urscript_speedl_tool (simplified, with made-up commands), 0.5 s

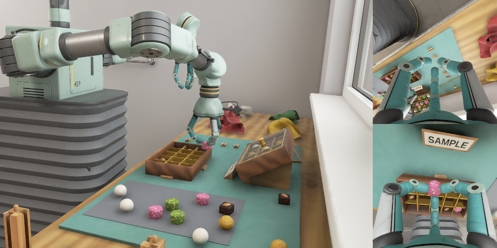R 76 297 1037, 0 100 0, -65 0 -76, 24, tips 0 -22 133, 17 9 132, -17 9 132. L 4 154 1382, 0 100 0, 31 0 95, 15, tips 0 15 147, 14 -8 147, -13 -8 147. Base. Camera 384, 1 22 97, 100 -4 0

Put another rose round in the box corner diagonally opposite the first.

right: speedl(in_tool([-0.093, -0.061, 0.024, 0.00, 0.00, 0.56]), a=5)
right: rq_move(239)
right: set_thumb([0.000, 0.000, 0.000])
right: set_index([0.000, 0.000, 0.000])
right: set_middle([0.000, 0.000, 0.000])
left: speedl(in_tool([0.000, 0.000, 0.000, 0.00, 0.00, 0.00]), a=5)
left: rq_move(228)
left: set_thumb([0.000, 0.000, 0.000])
left: set_index([0.000, 0.000, 0.000])
left: set_middle([0.000, 0.000, 0.000])
set_base([0.000, 0.000, 0.000])
